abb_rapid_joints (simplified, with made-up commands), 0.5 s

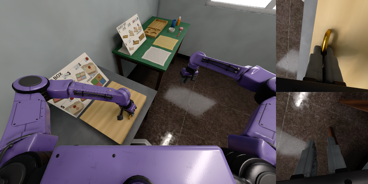R joints 106 50 56 80 -51 -84 45, 573 -349 149, 0 1 -100, -5 100 1, 22. L joints 91 36 66 122 -76 -69 76, 338 43 90, -10 -20 -97, 46 86 -22, 8. Torso joints 806. Base. Head 0 57. Camera 120 -1 708, 54 0 -84, 0 -100 0
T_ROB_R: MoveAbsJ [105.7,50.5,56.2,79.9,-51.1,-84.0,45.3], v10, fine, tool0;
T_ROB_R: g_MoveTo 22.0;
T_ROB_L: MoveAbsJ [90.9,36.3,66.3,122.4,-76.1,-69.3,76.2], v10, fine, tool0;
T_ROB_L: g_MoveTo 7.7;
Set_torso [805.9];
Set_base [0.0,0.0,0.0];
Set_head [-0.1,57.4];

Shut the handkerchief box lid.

T_ROB_L: MoveAbsJ [93.6,37.7,67.1,123.8,-72.6,-70.8,75.8], v30, fine, tool0;
T_ROB_L: g_MoveTo 21.7;
Set_head [-0.1,57.3];
